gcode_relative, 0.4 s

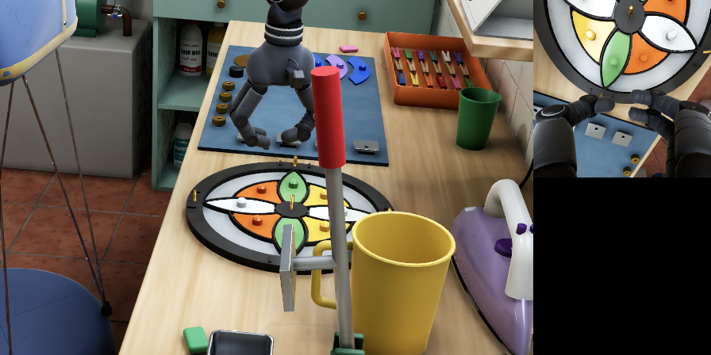R 676 -273 905, 0 0 -100, -90 -43 0, 21, tips 0 -22 159, 15 21 160, -15 21 160. Base. Camera 869 -1579 1522, -14 88 -46, 98 19 7

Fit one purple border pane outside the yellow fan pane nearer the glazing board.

G91 G1 X12.2 Y111.1 Z7.1 A-0.4 B0.0 C-22.2 S20.4
